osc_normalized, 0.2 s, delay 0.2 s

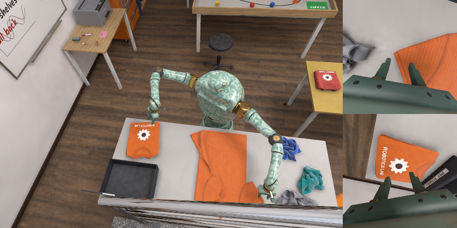R 576 -308 213, 33 -12 -94, 33 94 0, 50. L 482 693 72, 21 13 -97, 52 -86 0, 49. Base. Camera 1063 530 1766, -35 -41 -85, -66 75 -9

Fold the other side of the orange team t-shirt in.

[0.000, 0.000, 0.000, 0.000, 0.000, 0.000, 0.08, 0.019, 0.020, -0.125, 0.000, 0.000, 0.000, 0.23, 0.000, 0.000, 0.000]
